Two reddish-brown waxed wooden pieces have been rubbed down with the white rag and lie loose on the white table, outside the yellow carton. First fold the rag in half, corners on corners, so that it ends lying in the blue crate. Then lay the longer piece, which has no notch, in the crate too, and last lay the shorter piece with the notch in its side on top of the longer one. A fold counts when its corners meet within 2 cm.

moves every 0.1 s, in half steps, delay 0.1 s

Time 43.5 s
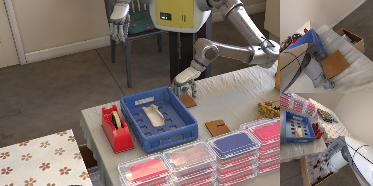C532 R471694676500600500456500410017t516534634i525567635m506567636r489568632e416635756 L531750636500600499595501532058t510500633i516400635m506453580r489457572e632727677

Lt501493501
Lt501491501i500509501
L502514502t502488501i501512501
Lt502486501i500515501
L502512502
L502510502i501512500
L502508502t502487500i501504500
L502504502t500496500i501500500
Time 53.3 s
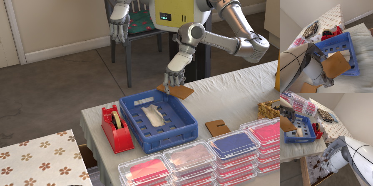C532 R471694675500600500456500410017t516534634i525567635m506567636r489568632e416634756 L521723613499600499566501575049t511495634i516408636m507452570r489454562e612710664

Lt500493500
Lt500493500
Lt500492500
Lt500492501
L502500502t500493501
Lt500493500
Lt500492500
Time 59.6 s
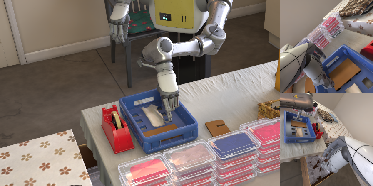C532 R471694675500600500456500410017t516534634i525567635m506567636r489568632e416634756 L513723573501600498487502599057t510499634i516400636m507453580r489456571e570697660

L545502507502540500500
L548504506502540502500
L548504506502540502500
L548504506500540500500e569506499
L546502505500540500500
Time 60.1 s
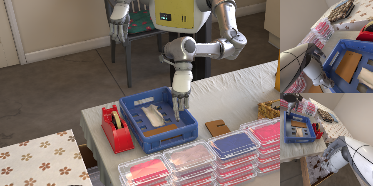C532 R471694675500600500456500410017t516534634i525567635m506567636r489568632e416634756 L524724574501600498523502597057t510499634i516400636m507453580r489456571e590702659

L545502507502540502500
L547504508502540502500
L548502506502540502500
L548502506500540500500
L546502505500540500500
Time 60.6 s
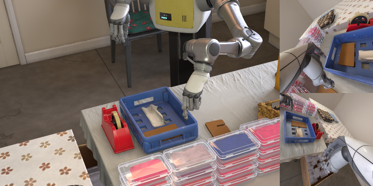C532 R471694675500600500456500410017t516534634i525567635m506567636r489568632e416634756 L536725575500600498556501583057t510499634i516400636m507453580r489456571e605702660

L545502507502540500500
L546500505502538500500
L545502507502538500500
L546502505500538502500
L543502507500540502500
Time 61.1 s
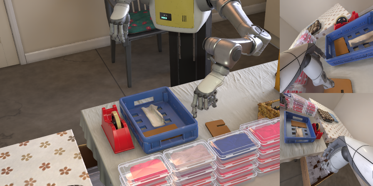C532 R471694675500600500456500410017t516534634i525567635m506567636r489568632e416634756 L548726576499600499582501558057t510499634i516400636m507453580r489456571e613700662

L545500507500540500500
L545500507502540500500
L543500507502540500500
L540500506500536500500
L526500504500522498500
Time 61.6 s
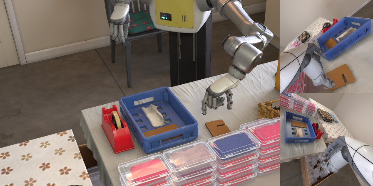C532 R471694675500600500456500410017t516534634i525567635m506567636r489568632e416634756 L560727577498600499597502526057t510499634i516400636m507453580r489456571e614696661

L510498504500508498500
hold
hold
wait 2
L498498502
hold
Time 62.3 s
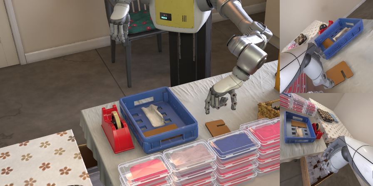C532 R471694675500600500456500410017t516534634i525567635m506567636r489568632e416634756 L561727577499600500597501522057t510499634i516400636m507453580r489456571e613695661

hold
L497496504
hold
L499500504t500501500i500498500
L499520504
L499542504
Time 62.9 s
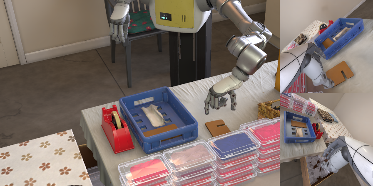C532 R471694675500600500456500410017t516534634i525567635m506567636r489568632e416634756 L561729577499600500597501522058t510500634i516398636m507453580r489456571e613696661

L499558504t500501500
L500560502
L500560502
L497556504
L499544504
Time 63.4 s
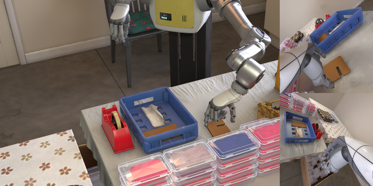C532 R471694675500600500456500410017t516534634i525567635m506567636r489568632e416634756 L561746577499600500597501522059t510501634i516398636m507453580r489456571e612704662

L499528504
L499520504
L499518504
L499510504
L499504504500502500500
